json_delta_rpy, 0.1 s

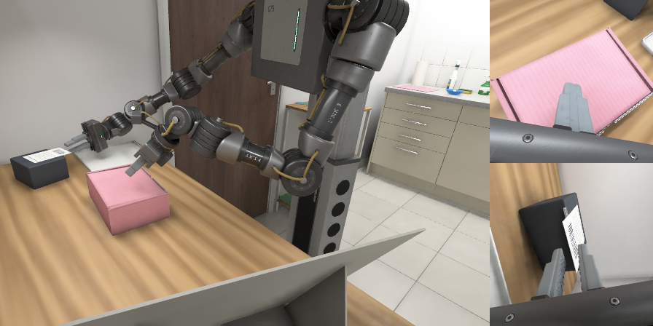R 728 -346 79, 83 53 -19, 16 10 98, 18. L 563 14 126, 61 -35 -71, -49 -87 0, 0. Base. Camera 611 764 468, -42 -82 -40, -90 43 6

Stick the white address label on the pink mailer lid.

{"right": {"position": {"x": 1.6, "y": 1.0, "z": -0.1}, "rotation": {"roll": -0.1, "pitch": -0.6, "yaw": -0.3}}, "left": {"position": {"x": 7.9, "y": 7.0, "z": -0.3}, "rotation": {"roll": 0.4, "pitch": 0.3, "yaw": 0.5}}}
